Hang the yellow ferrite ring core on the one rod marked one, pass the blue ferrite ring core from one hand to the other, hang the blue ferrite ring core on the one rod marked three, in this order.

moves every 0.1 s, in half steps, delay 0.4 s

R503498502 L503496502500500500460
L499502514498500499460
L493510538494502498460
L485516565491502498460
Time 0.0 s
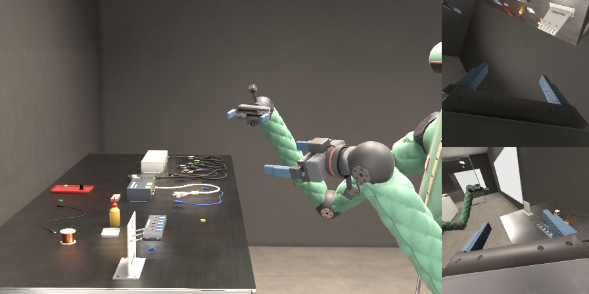C509 R520548767466507406406494534110e613642844 L533549578429507570436533431110e650644543

L478520587490502497462
L475522604486504495500
L475518604486504495500
L475518607486502495500e461462485
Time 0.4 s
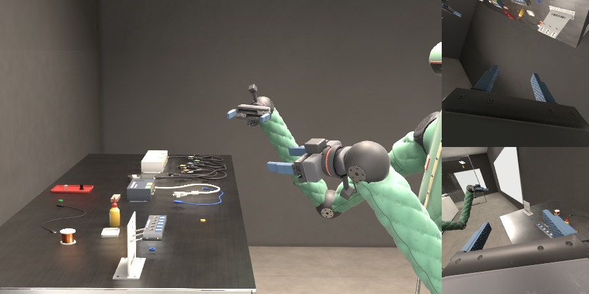C509 R520548767466507406406494534110e613642844 L531552585429510570435531430049e649643542

L477516606488502496500
L475514607489504494500
L475512607489504494500
L475514607488502496500e428462505
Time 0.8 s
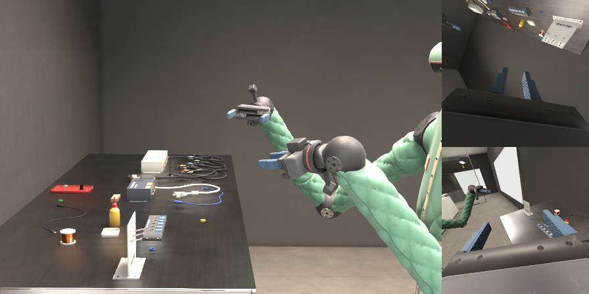C509 R520548767466507406406494534110e613642844 L525557607432520570435527429032e644636539

L475516607488502496500e419474520
L475516607488504496500e412486533
L477516606488504496500e407494545
L475520607488504496500e405502558
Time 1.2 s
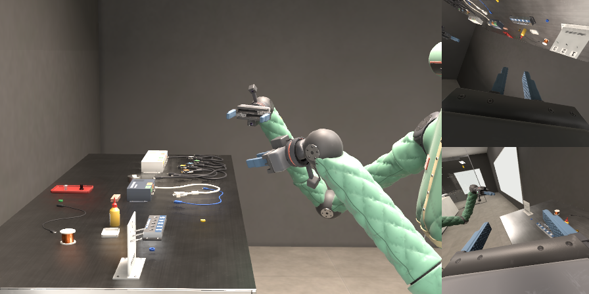C509 R520548767466507406406494534110e613642844 L518561629434528570434524428032e633627537

L475520604488502496500e407508565
L475524604488502496500
L477528606489504494500
L476530603489504494500
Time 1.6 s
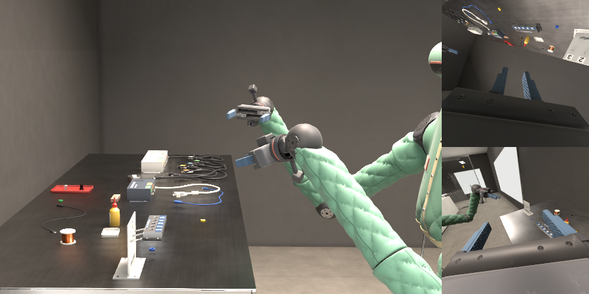C509 R520548767466507406406495534110e613642844 L513565652437537569433520428032e615625545

L476534603488502496500
L477536598488502496500
L477540598488504496500
L477544596486504495500
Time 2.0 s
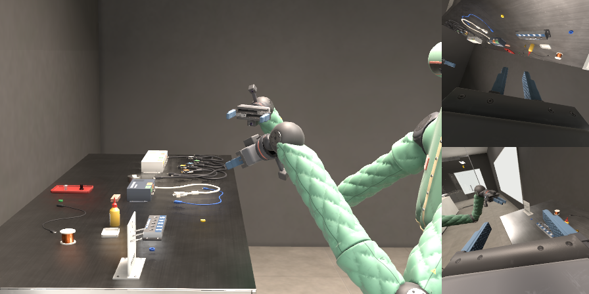C509 R520548767466507406406494534110e613642844 L507572674440545567432516428032e597627559

L476548593486502495500
L476550590488502496500
L477556588486504495500
L480560585486504495500
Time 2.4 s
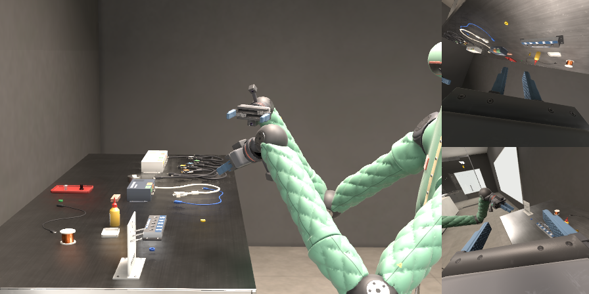C509 R520548767466507406406494534110e613642844 L501581695444553563431512429032e584628575

L479560580486502495500
L479568577485504493500
L478572574483504492500
L479574567482504494500
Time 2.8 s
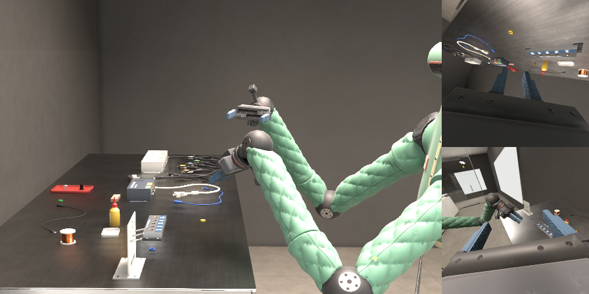C509 R520548767466507406406495534110e613642844 L495594715447561559430508429032e575630591

L483572555481504493500
L486558535485504493500
L491538518491502495500
L496522505
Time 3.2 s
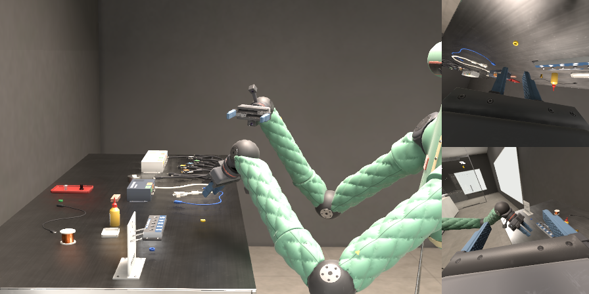C509 R520548767466507406406495534110e613642844 L490610731452571552428503431032e569630605

L500510500
L501504498
hold
hold
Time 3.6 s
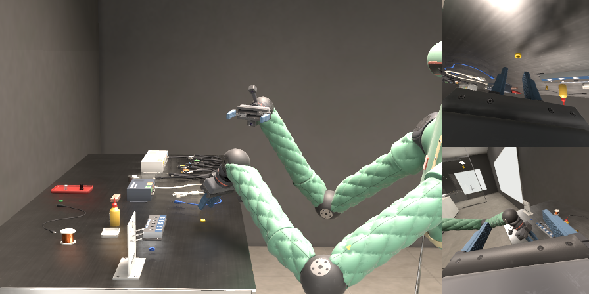C509 R520548767466507406406494534110e613642844 L487620736456576547427500432032e567630610

hold
hold
hold
hold
L502492497
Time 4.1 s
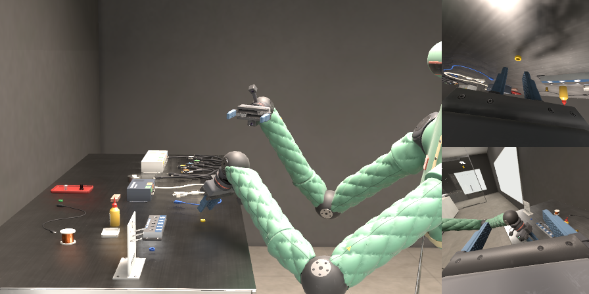C509 R520548767466507406406495534110e613642844 L487621736456576547427500432032e567631610

L504492495
Le501506508
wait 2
L498514503
L492530507
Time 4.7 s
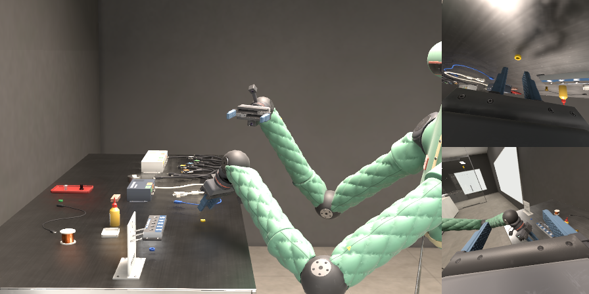C509 R520548767466507406406494534110e613642844 L488620736456576547427500432032e567631610

L492536507
L492532504
R502496497 L495526504
L499516502
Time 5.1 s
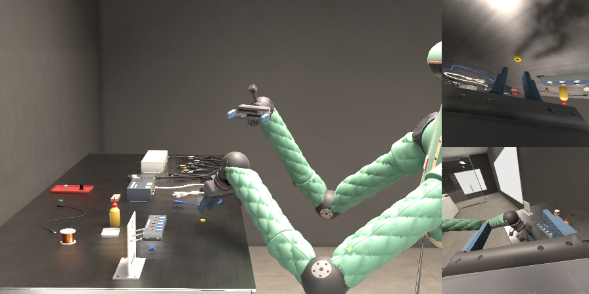C509 R521548767466507406406494534110e613642844 L487624737456576547427500432032e568633611

hold
L501498498
L501496498500502500468
hold
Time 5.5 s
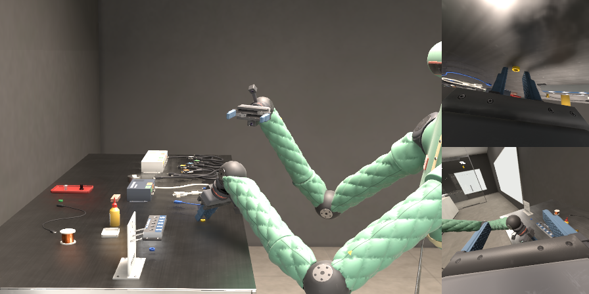C509 R520548767466507406406494534110e613642844 L485630738456576547427500432032e569635612

hold
hold
hold
hold
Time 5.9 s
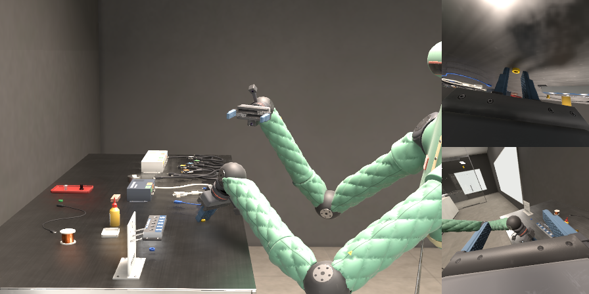C509 R520548767466507406406494534110e613642844 L485630738456576548426500432015e569635612

R492504478504502498460 L501480498498502503500
R477510457506504495460 L502462497495506506500
R462504435512508491460 L503450487489516511500
R452496418515510491460 L504450475482522517500
R448484410516510489461e428452465 L502448461478526518500
R448476407516508489500 L502452448478528518500
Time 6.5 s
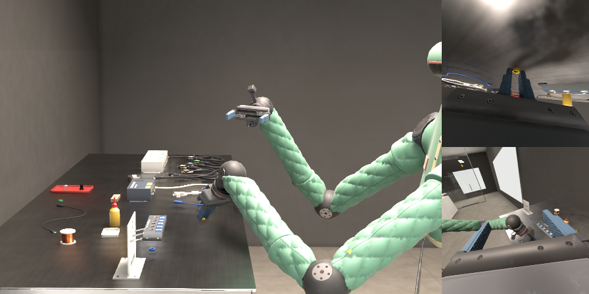C509 R518550763464510407407495535093e611641843 L485626738456576547425497434015e568632611

R449470412515508491500 L500456434481528518500
R448468410513510490500 L499460423481528518500
R449472412513510490500 L499466413479526517500
R449478412515510491500e431444439 L498466405480526520500
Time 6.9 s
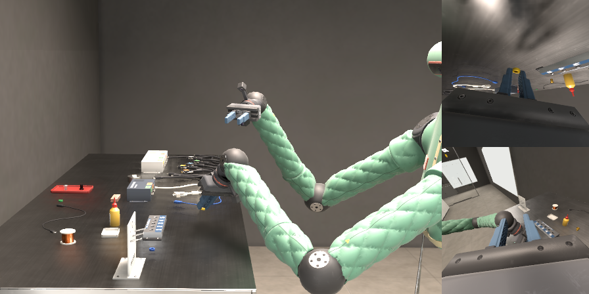C509 R507548745460523411409498541032e597631838 L485617731454577544416478450015e565622604

R448486410515510491500e434448431 L495472395480526520500
R447496408515510491500e441450432 L493476391481526518500
R447506411513510490500e450456434 L493478391481526515500
R449520412513510490500e455464430 L493480391479524517500
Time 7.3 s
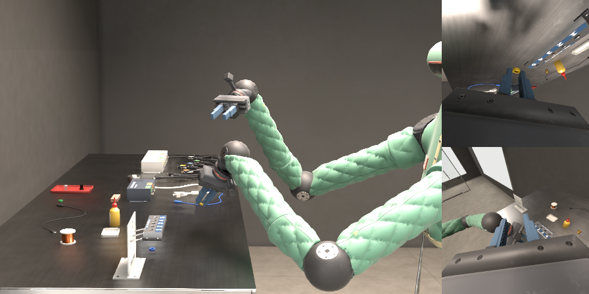C509 R495543727457534417411501546032e582617827 L484609713452577542413460472015e568613587

R451534416515508491500e463472431 L492484390481524518500
R451544422515508491500e469480433 L489486390482524517500
R454554429512510491500 L488488392482524517500
R457566431512510491500 L488490392479524517500
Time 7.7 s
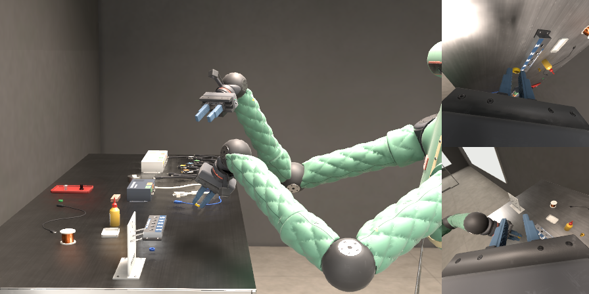C509 R483545707454546424415502552032e571607814 L483605689449576540416446496015e576605568

R460572437512508491500 L485492392481524518500
R465578440512506491500 L483492391481524518500
R468580447511508493500 L483496394482524517500
R469586451511508493500e492514441 L481496394479524517500
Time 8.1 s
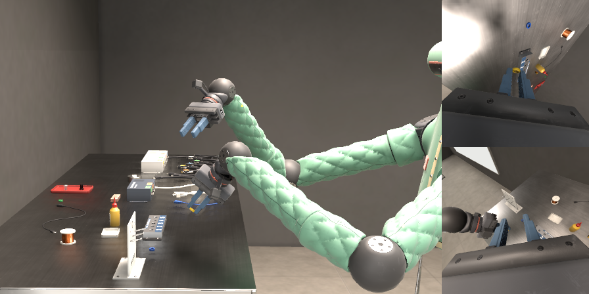C509 R473557691453556432418502558032e566603802 L480604666447575539425437518015e587599552

R471586455511508493500e496516444 L476498400478526518500
R472590458511506493500e496514444 L474500406480526520500
R475592460511506493500e496512446 L472504415480526520500
R477592464512508491500e497512445 L471504427480526520500
